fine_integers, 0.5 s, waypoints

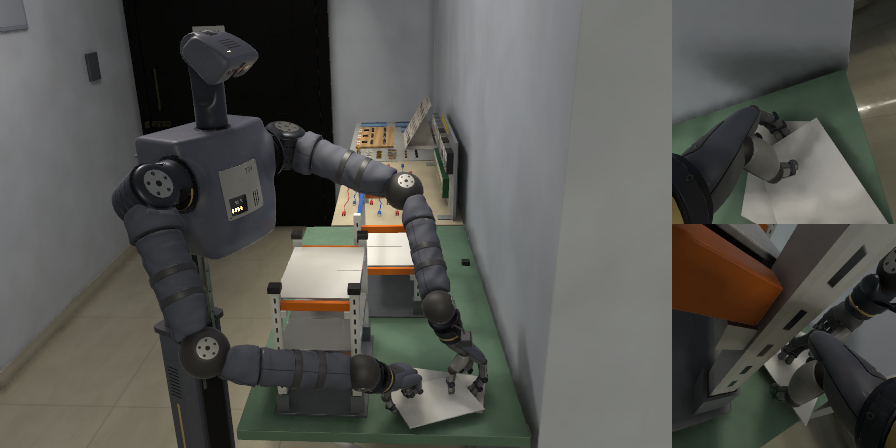R 495 44 32, 4 25 -97, 16 95 25, 40, tips 15 20 124, 24 74 125, 6 74 125, -10 40 66, -21 39 60. L 601 149 33, -12 -21 -97, -62 -74 24, 40, tips 15 -19 124, 24 -75 125, 7 -75 125, -10 -40 66, -21 -39 60. Base. Camera 1009 -980 903, -51 78 -36, 84 53 -4
49466,4395,3244,2590,30908,4009,3974,1510,1957,12422,2356,7429,12522,644,7433,12494,-957,4023,6604,-2101,3940,5988,60109,14932,3327,27241,-9846,-658,4045,1455,-1921,12418,2372,-7464,12520,656,-7468,12473,-997,-4009,6613,-2105,-3880,5982,0,0,0

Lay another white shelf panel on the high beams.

49772,4646,3494,2467,30415,4689,3949,1495,2001,12427,2351,7413,12519,646,7437,12491,-958,4027,6547,-2080,3941,6000,59831,14638,3562,26650,-9617,-953,4034,1464,-1916,12419,2385,-7366,12533,660,-7422,12586,-1004,-4029,6569,-2088,-3922,5972,-3,0,0
